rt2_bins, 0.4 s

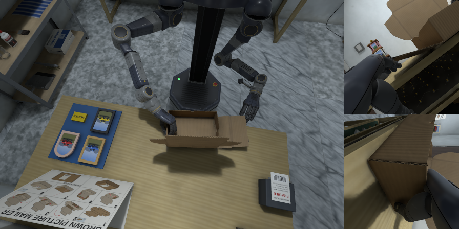R 663 -119 828, 71 8 -70, -12 99 0, 5, tips 15 39 123, 21 58 125, 4 59 124, -13 60 121, -28 59 110. L 476 268 787, 71 -21 -67, -64 20 -74, 96, tips 15 11 123, 21 -105 125, 4 -105 125, -12 -106 121, -28 -104 102. Base. Camera 898 -29 1668, -38 -9 -92, -19 98 -2

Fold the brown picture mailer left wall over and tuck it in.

0 128 128 128 128 128 128 255 128 128 128 128 128 128 128 128 128 128 128 128 128 128 128 143 117 171 128 129 76 0 128 126 129 128 131 129 128 131 128 128 131 128 128 130 129 128 128 128
